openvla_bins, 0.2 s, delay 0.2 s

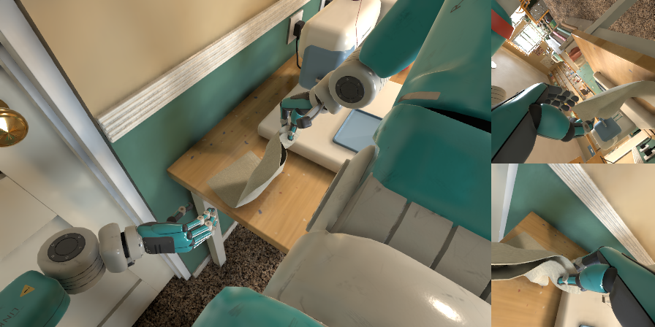R 75 -56 452, -9 68 73, -59 -62 51, 0, tips 10 22 84, 16 32 83, 5 32 85, -9 31 81, -18 30 72. L -72 77 389, 44 -52 73, -89 -36 27, 30, tips 10 -11 82, 14 -51 83, 3 -51 83, -8 -51 80, -18 -53 72. Head -55 52. Camera 1254, 0 -61 -79

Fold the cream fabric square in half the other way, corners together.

120 123 135 108 137 138 0 128 128 128 128 128 128 128 128 128 128 128 128 128 128 128 128 128 128 128 128 128 123 128 128 128 128 128 128 128 128 128 128 128 128 128 128 128 128 128
